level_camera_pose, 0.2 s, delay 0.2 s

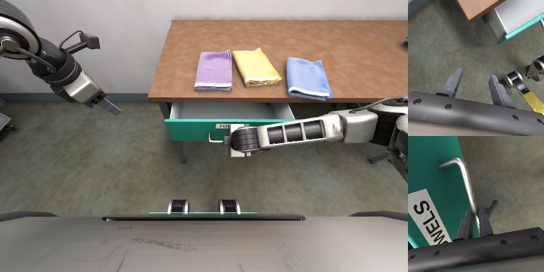R 112 494 281, 0 88 47, 0 47 -88, 12. L -274 286 287, 7 97 25, 72 13 -68, 53. Base. Head 0 58. Camera 1177, 0 85 53, 100 0 0
R528624320500588547500547412012 L432571322507597525572513432053 B500500500 E500500

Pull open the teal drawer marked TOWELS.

R528624310500592539500539408000
